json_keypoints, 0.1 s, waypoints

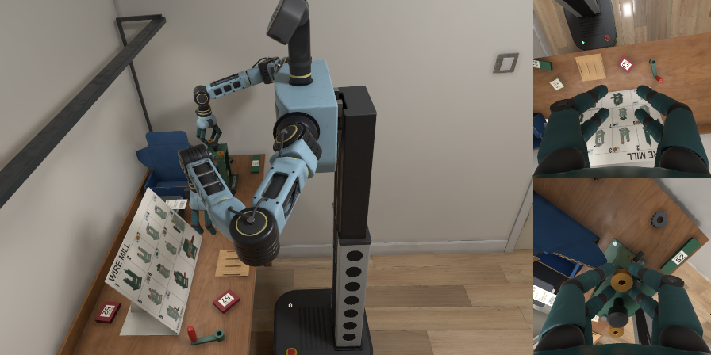R 450 -448 1006, 0 0 -100, -81 -58 0, 17, tips 18 -17 131, 19 16 131, -19 16 131, -19 -17 131. L 330 235 1141, -1 0 -100, 16 99 0, 37, tips 19 27 131, 19 -26 131, -19 -26 131, -19 26 131. Base. Camera 83 1052 1897, 7 -80 -59, -100 -3 -8
{"right": {"points": [449.5, -448.0, 1126.2, 464.7, -437.1, 1006.2, 434.9, -458.6, 1006.2], "thumb": [18.2, -17.4, 131.4], "index": [18.6, 15.6, 131.0], "middle": [-18.6, 15.6, 131.0], "ring": [-18.6, -17.1, 131.1]}, "left": {"points": [331.2, 234.9, 1260.7, 335.1, 263.5, 1140.8, 325.8, 207.3, 1140.6], "thumb": [18.6, 26.7, 131.3], "index": [18.6, -26.5, 131.1], "middle": [-18.6, -26.3, 131.4], "ring": [-18.6, 26.4, 130.9]}, "base": [0.0, 0.0, 0.000]}

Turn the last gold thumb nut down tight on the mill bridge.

{"right": {"points": [449.2, -448.3, 1129.4, 464.1, -437.7, 1009.5, 435.2, -458.7, 1009.3], "thumb": [18.2, -15.4, 131.4], "index": [18.6, 15.5, 130.8], "middle": [-18.6, 15.2, 131.0], "ring": [-18.6, -16.3, 131.0]}, "left": {"points": [330.1, 235.2, 1261.0, 334.0, 263.6, 1141.1, 325.2, 207.9, 1140.9], "index": [18.6, -26.1, 130.8], "middle": [-18.6, -26.6, 131.5], "ring": [-18.6, 25.6, 131.4]}, "base": [0.2, 0.1, -0.001]}
